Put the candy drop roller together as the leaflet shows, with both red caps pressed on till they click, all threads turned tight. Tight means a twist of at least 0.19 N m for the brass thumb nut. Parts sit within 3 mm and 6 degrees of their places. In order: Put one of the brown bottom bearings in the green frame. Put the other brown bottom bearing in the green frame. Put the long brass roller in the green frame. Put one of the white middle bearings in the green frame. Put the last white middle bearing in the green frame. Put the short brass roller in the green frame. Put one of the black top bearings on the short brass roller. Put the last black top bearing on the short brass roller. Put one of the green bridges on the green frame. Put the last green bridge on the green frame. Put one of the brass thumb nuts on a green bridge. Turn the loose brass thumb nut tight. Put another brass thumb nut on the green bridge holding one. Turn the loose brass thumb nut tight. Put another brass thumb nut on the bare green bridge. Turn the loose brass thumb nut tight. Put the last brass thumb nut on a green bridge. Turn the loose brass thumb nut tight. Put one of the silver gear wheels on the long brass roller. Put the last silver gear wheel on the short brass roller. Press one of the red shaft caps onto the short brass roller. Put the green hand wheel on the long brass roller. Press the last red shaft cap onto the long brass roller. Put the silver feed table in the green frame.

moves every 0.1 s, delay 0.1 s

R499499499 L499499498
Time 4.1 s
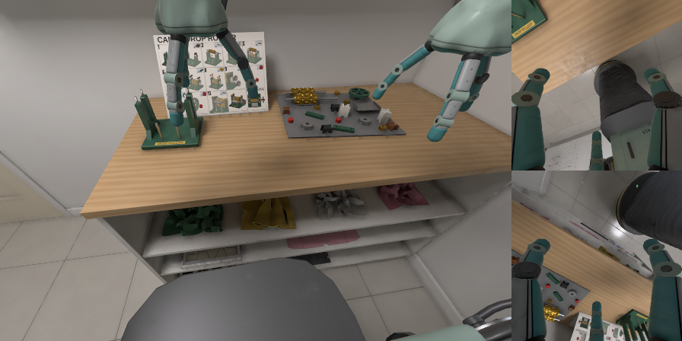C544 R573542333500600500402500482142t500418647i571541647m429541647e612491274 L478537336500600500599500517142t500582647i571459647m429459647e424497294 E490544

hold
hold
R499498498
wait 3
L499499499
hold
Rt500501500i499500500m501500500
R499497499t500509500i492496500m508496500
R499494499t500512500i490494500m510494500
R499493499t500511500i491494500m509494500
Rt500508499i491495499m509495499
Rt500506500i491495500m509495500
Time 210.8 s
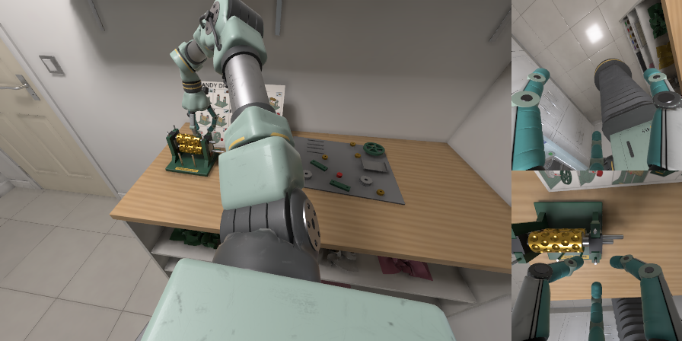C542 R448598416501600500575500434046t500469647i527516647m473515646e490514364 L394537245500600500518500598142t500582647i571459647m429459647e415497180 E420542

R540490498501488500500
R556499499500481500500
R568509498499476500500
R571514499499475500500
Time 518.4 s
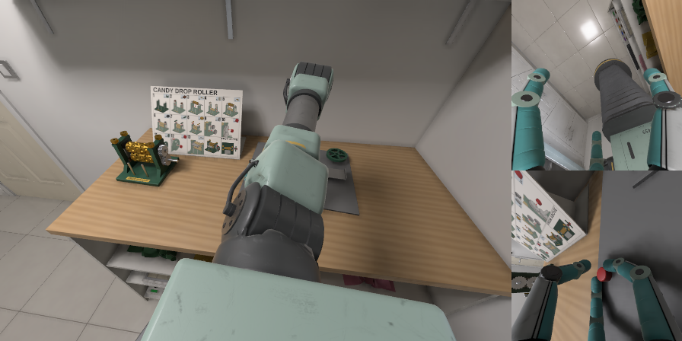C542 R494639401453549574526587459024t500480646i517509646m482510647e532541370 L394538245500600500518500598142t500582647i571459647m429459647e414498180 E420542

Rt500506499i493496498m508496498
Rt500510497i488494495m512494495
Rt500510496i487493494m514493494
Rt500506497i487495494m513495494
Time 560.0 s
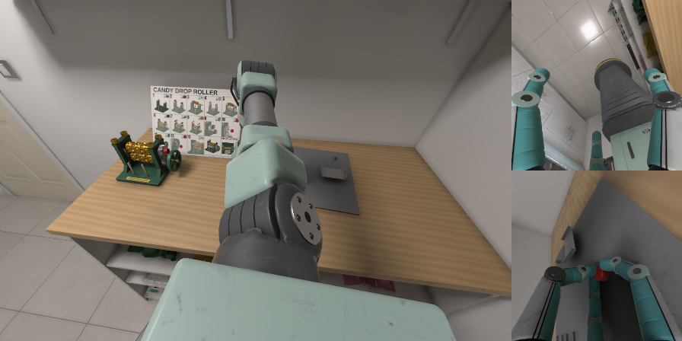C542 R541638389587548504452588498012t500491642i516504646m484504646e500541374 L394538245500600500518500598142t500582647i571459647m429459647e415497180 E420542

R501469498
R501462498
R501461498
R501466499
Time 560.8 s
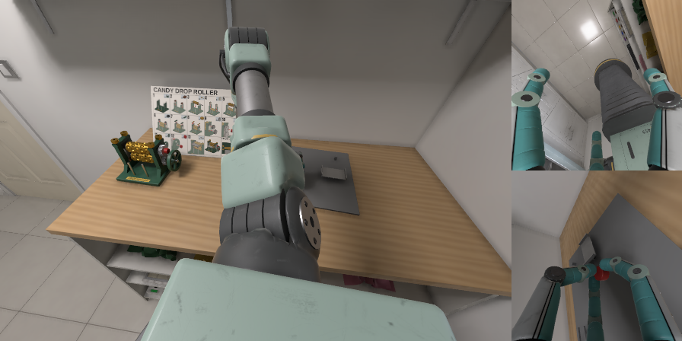C542 R541622389587548504452587498012t500491642i516504646m484504646e495525370 L394538245500600500518500598142t500582647i571459647m429459647e415497180 E420542

hold
hold
R498500498500501501500
R485505497500502506500
R460513495499504514500e500498499
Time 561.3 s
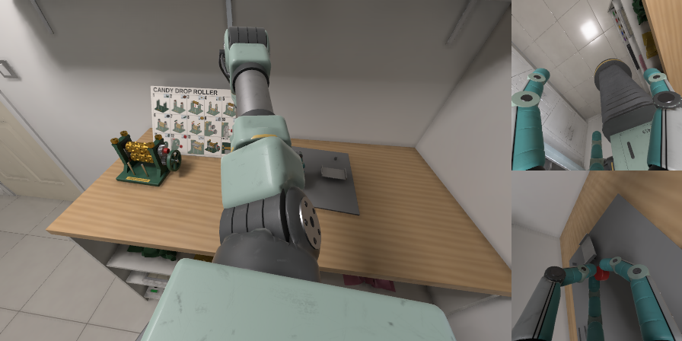C542 R541621389587548504452588498012t500491642i516504646m484504646e495524370 L394538245500600500518500598142t500582647i571459647m429459647e415497180 E420542

R427520492497507525500e501494498
R394520489496509535500e502491497
R370513485493510542500e505490497
R359499482492510545500e507490497
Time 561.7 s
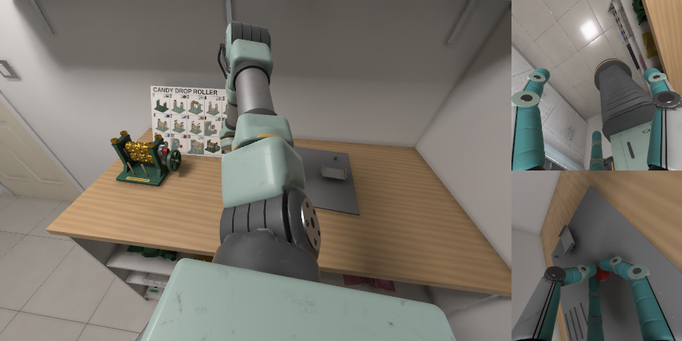C542 R522628387575566498434575500012t500491642i516504646m484504646e495523369 L394538245500600500518500598142t500582647i571459647m429459647e415497180 E420542

R365485481491508543500e508491497
R388476483492506537500e508493498
R423477487494504527500e506496499
R459485492
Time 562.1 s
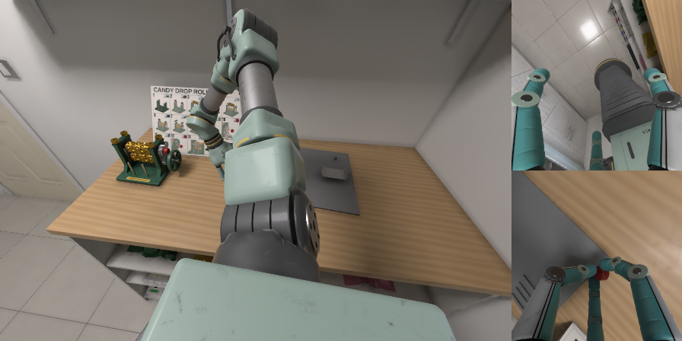C542 R478627381537592485408538502012t500491642i516504646m484504646e498519368 L394538245500600500518500598142t500582647i571459647m429459647e415497180 E420542

hold
R496497498
hold
hold
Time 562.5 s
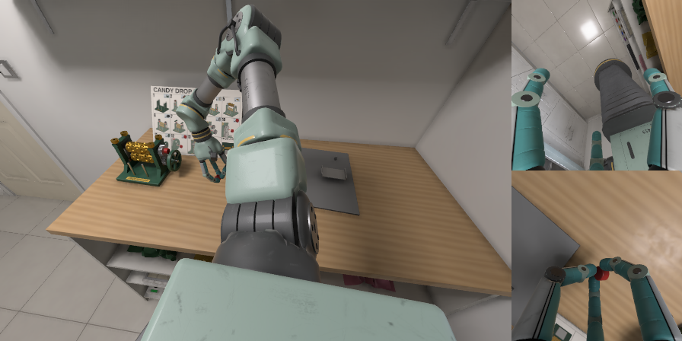C542 R467624379525595481403526503012t500491642i516504646m484504646e499519368 L394538245500600500518500598142t500582647i571459647m429459647e415497180 E420542

hold
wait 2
R499498498499501502500
R495498497498501504500e499501500
R490497497496502508500e499500500
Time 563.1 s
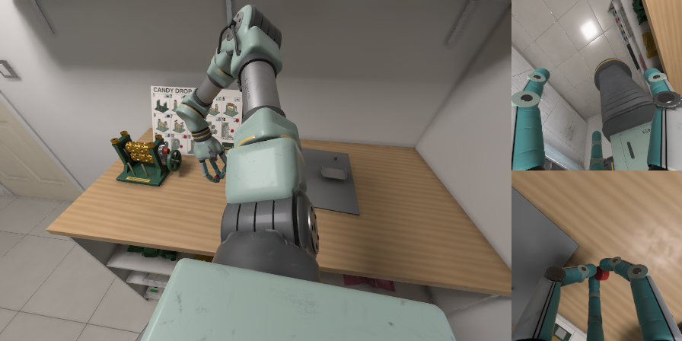C542 R466623379524595481403525503012t500491642i516504646m484504646e499519368 L394538245500600500518500598142t500582647i571459647m429459647e415497180 E420542

R484495498495503511500e498498499
R477492500495505515500e500498499
R471490503495506518500e501498499
R467487507496507521500e501498499
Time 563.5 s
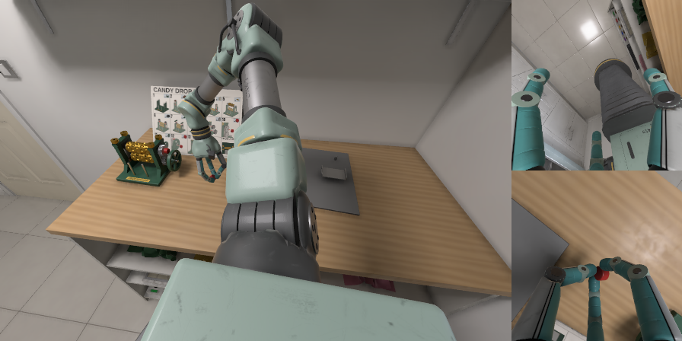C542 R461623379514596476401515505012t500491642i516504646m484504646e499518367 L394538245500600500518500598142t500582647i571459647m429459647e415497180 E420542

R463484513497508524500e501497499
R461480520499509526500e501497499
R460477526502510526500e502497499
R463475532505511525500e502497499
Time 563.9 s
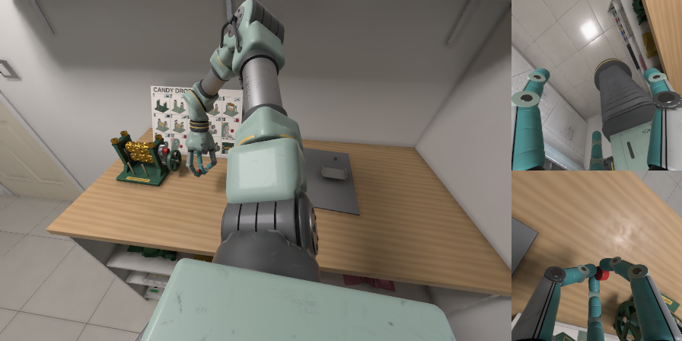C542 R449619382488595472401491514012t500491642i516504646m484504646e500516367 L394538245500600500518500598142t500582647i571459647m429459647e415497180 E420542

R467473535507511524500e502497499
R472473537508511522500e503498499
R477473536509511519500e502498499
R482476532508510515500e501499499
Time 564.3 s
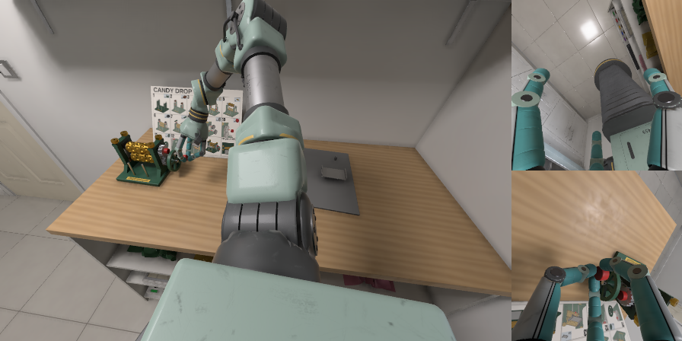C542 R437611393460589480409465523012t500491642i516504646m484504646e501514366 L394538245500600500518500598142t500582647i571459647m429459647e415497180 E420542

R488480526507508511500e500499499
R493485518505505508500e499500500
R496490511503503505500
hold
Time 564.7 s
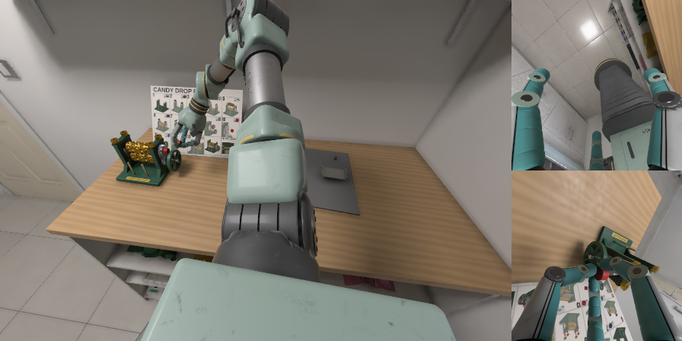C542 R431604403446584491418450528012t500491642i516504646m484504646e502513365 L394538245500600500518500598142t500582647i571459647m429459647e415497180 E420542

hold
hold
R502507498
R502516498
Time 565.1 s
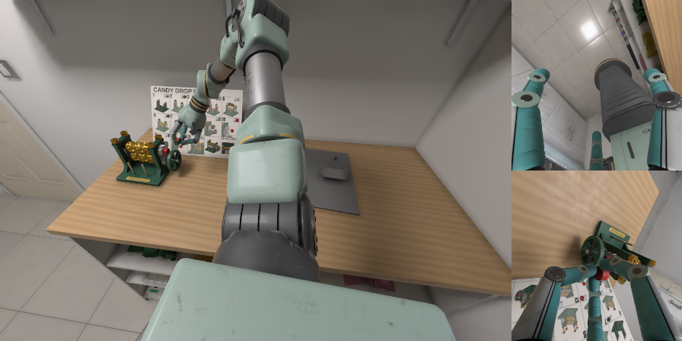C542 R430603405444583493420448529012t500491642i516504646m484504646e502513365 L394538245500600500518500598142t500582647i571459647m429459647e415497180 E420542

R502531498
R501541498
R501548499
R501549499
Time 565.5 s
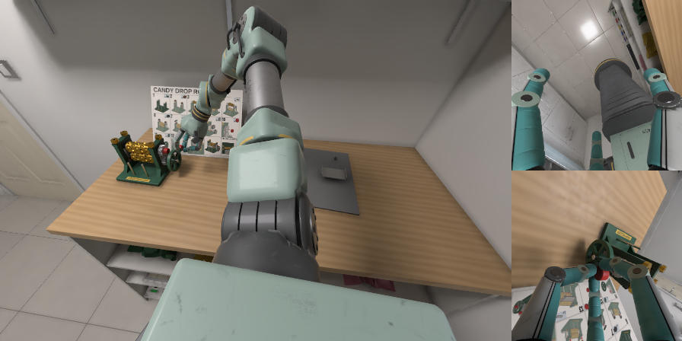C542 R430613405444583493419448529012t500491642i516504646m484504646e502519368 L394538245500600500518500598142t500582647i571459647m429459647e415497180 E420542

R502541499
R502531498
R502517498
hold
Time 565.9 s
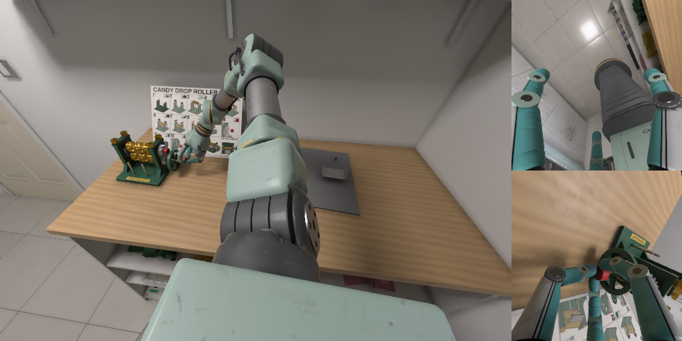C542 R430627404444583493419448529012t500491642i516504646m484504646e501530371 L394538245500600500518500598142t500582647i571459647m429459647e415497180 E420542

hold
hold
hold
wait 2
R499498500496496496500
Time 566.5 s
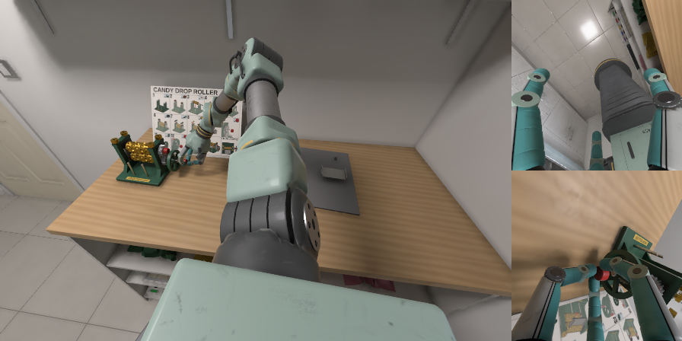C542 R430628405444583493420448529012t500491642i516504646m484504646e501532372 L394538245500600500518500598142t500582647i571459647m429459647e415497180 E420542

R495497501493493493500
R489497502493493492500
R485498501495496495500
R488498500
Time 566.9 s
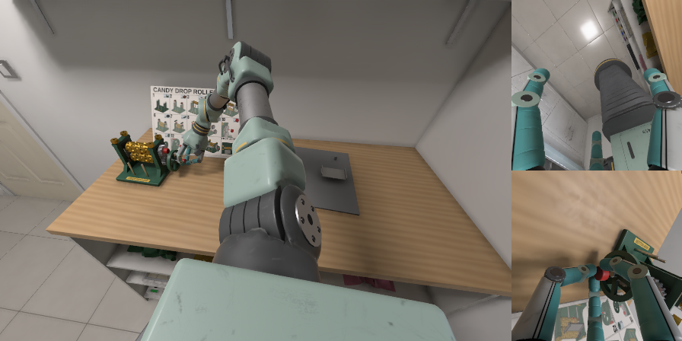C542 R428628405450585484415455527012t500491642i516504646m484504646e495533372 L394538245500600500518500598142t500582647i571459647m429459647e415497180 E420542

hold
hold
R501497498
hold
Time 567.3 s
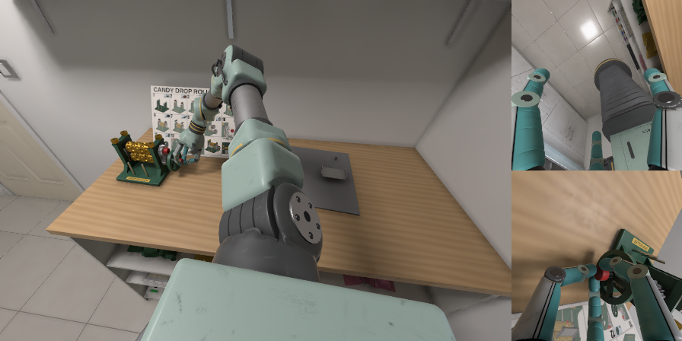C542 R426628406451586483414457527012t500491642i516504646m484504646e491535372 L394538245500600500518500598142t500582647i571459647m429459647e415497180 E420542

hold
hold
R499497499
R497497499500500499500
